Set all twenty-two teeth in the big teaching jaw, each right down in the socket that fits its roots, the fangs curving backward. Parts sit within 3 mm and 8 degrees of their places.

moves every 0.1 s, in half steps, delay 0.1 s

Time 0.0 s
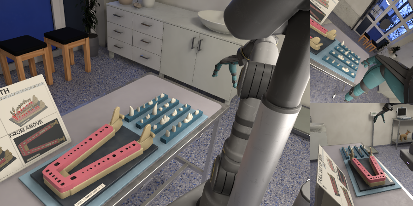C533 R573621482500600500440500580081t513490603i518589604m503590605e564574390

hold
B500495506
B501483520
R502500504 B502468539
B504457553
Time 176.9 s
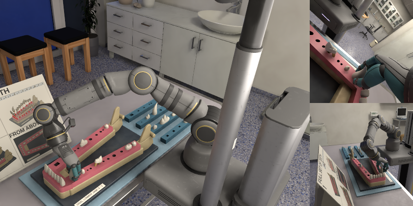C533 R445678410500600500568500427014t512524605i520550607m505551605e496608447

hold
hold
R500498502t502508498i499494498m500498499
R500496502t501503500i500498500m500499500
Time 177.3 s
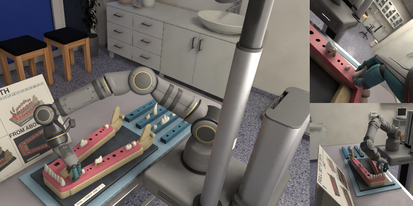C533 R445678410500600500568500427014t512524605i520550607m505551605e496608447

Rt500499500i500501500m500501500
Rt500499500i500501500m500501500
R502496502t500498500i499502500m500502500
R502492502t500498500i499503500m500503500
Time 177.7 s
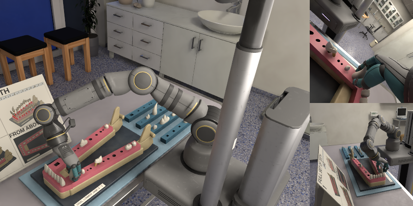C533 R445678410500600500568500427018t512522605i520551607m505553606e496608447

R502476502t500495500i499507499m500506500
R500456504t500494500i500511499m500508500
R498428514500510500500t500497500i500508499
R495410529500524500500t501502499i500501499m500500499
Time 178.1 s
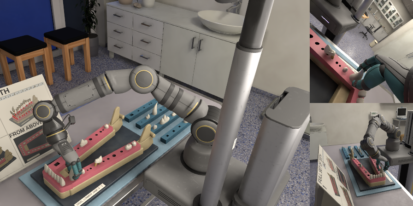C533 R445673410500600500568500427030t512517605i520559606m505559606e497606447

R492412555500548500500t501501500i500500499m500500499
R489428578500568500500
R488450594500582500500m500501500
R489464598500588500500
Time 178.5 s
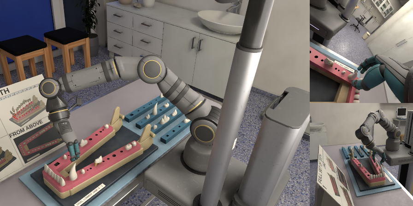C533 R443660419500600500546500411030t513518605i520560605m505560605e503599451

R493474597500590500500e565448525
R495480597500590500500
R497486597500590500500
R499490595500590500500
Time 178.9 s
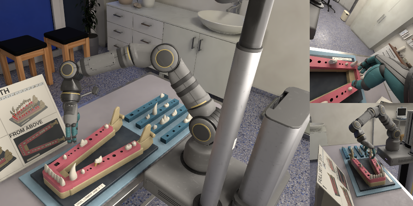C533 R442656435500600500496500400030t513518605i520561605m505560605e514590456

R502494592500592500500
R504496590500590500500
R508498590500590500500
R510498589500590500500
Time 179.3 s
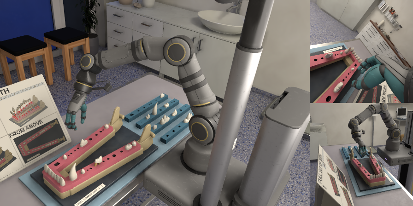C533 R442655450500600500447500415030t513518605i520561605m505560605e524584456

R512500587500590502500
R514500585500590502500
R517502583500590502500
R519504582500590500500
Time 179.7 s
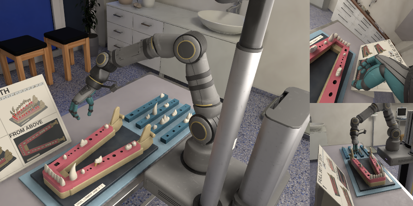C533 R444655464500600500412500453030t513518605i520561605m505560605e532579453

R523504580500590500500
R525506578500590500500
R529506575502590500500
R531508575502590500500
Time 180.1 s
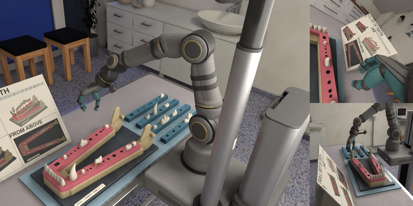C533 R448656477500600500400500503030t513518605i520561605m505560605e537576448

R533508575502590500500
R532508573502590500500
R536510570502590500500
R538510570502592502500
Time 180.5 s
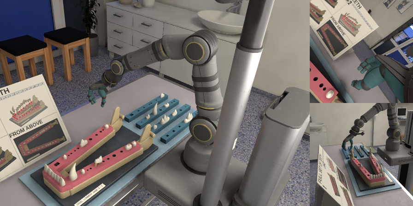C533 R453658489500600499415501552030t513518605i520561605m505560605e538575444

R542510570502592502500
R546510569502592500500
R548512569502592498500
R550512567502592498500
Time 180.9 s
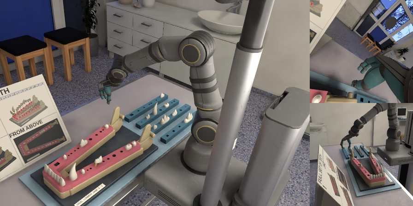C533 R460660500499600499452501588030t513518605i520561605m505560605e535576442

R554514564504592498500
R557514562504592498500
R561516560502592498500
R563516557502590500500
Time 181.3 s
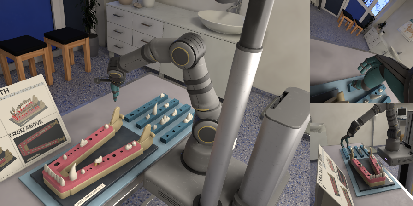C533 R470662512500600500509500600030t513518605i520561605m505560605e526579443

R565516557500590500500
R567516555500590500500
R569518555500590498500
R572520552500590498500
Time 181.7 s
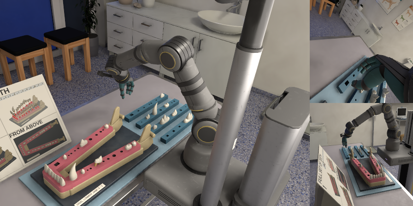C533 R480665520499600500552500585030t513518605i520561605m505560605e521583446

R574520550500590498500
R578520548500590500500
R580522547500590500500
R584522545500590500500
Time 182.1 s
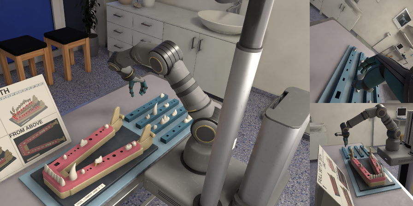C533 R492668528500600500588500548030t513518605i520561605m505560605e514589453

R586524545500590500500
R587524542500590500500
R591528542500590500500
R593528540500590500500
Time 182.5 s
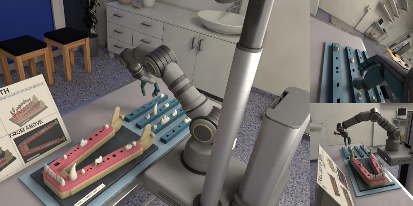C533 R506672535500600500600500498030t513518605i520561605m505560605e511597464

R593532538500588500500
R588534534500582500500
R575534526500566500500
R556532518500548500500
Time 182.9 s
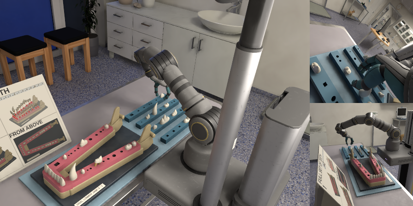C533 R521677541500600501587500451030t513518605i520561605m505560605e514607477

R533522510500528500500
R517512504500514500500
hold
hold
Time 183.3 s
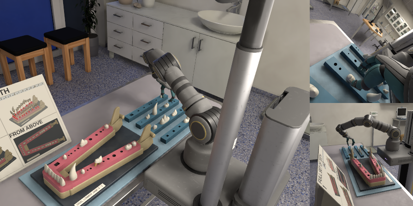C533 R527681543500600500577500437030t513518605i520561605m505560605e518612483

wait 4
R498500500
hold
hold
hold
R502518498
R504536496
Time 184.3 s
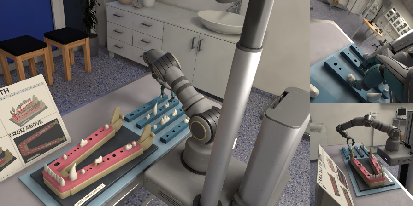C533 R527681543500600500577500436030t513518605i520561605m505560605e518612483

R506548495498502502500
R504544496t500504499i500498500m500498500
R502532498t500506499i500496500m500496500
R502518498500500500500t500506500m500496500
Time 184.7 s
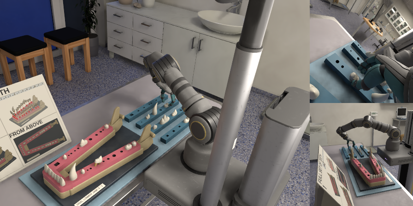C533 R527688542500600500577500436030t513518605i520561605m505560605e518614484

R502508500i500496500m500496500
Rt500503500i500496500m500496500
Rt500499500i500496500m500496500
R500500500i500496500m500495500
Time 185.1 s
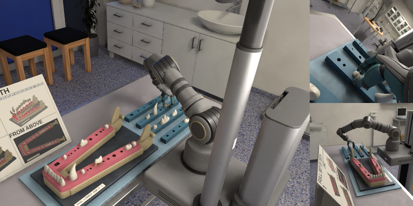C533 R527690542500600500577500436020t513523605i520556605m505555605e517615484

Ri500496500m500501500
Rt500499500i500496500m500501500
Ri500496500
Rt500501500i500499500
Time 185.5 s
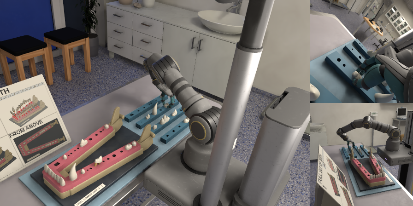C533 R527690542500600500577500436019t513521605i520551605m505554605e517615484

Rt500506499m500498499
Rt501509498i500498499m500496499
R500490502
R500470500i499496499
